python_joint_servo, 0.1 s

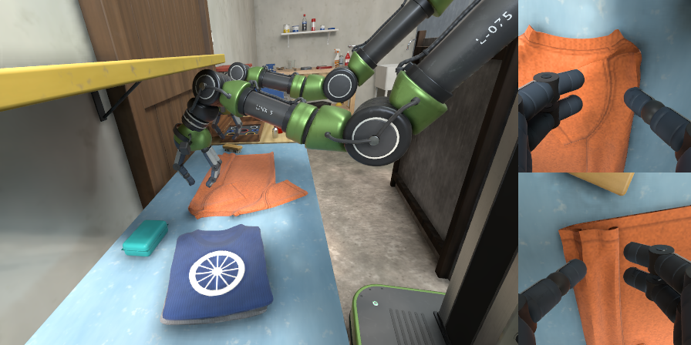R joints 7 37 67 11 -64 163, 745 -289 98, 0 0 -100, -99 -14 0, 30, tips 0 -24 146, 12 24 146, -12 23 147. L joints -15 30 78 -16 -71 -157, 692 88 97, 0 1 -100, 99 14 0, 33, tips 0 25 145, 12 -25 146, -12 -25 146. Torso joints 618. Base. Camera 393 623 389, 23 -87 -43, -97 -22 -6
right.servo_j([0.129, 0.638, 1.165, 0.190, -1.125, 2.849])
right.gripper.move(0.030)
right.move_thumb(0.000, -0.024, 0.146)
right.move_index(0.012, 0.024, 0.146)
right.move_middle(-0.012, 0.023, 0.147)
left.servo_j([-0.260, 0.522, 1.359, -0.273, -1.235, -2.741])
left.gripper.move(0.033)
left.move_thumb(0.000, 0.025, 0.145)
left.move_index(0.012, -0.025, 0.146)
left.move_middle(-0.012, -0.025, 0.146)
torso.move(0.618)
base.move(0.000, 0.000, 0.000)

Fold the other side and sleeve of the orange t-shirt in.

right.servo_j([0.136, 0.597, 1.235, 0.192, -1.155, 2.848])
right.gripper.move(0.029)
right.move_index(0.012, 0.023, 0.146)
left.servo_j([-0.286, 0.478, 1.432, -0.286, -1.270, -2.724])
left.gripper.move(0.023)
left.move_thumb(0.000, 0.024, 0.145)
left.move_index(0.012, -0.023, 0.146)
left.move_middle(-0.012, -0.024, 0.146)
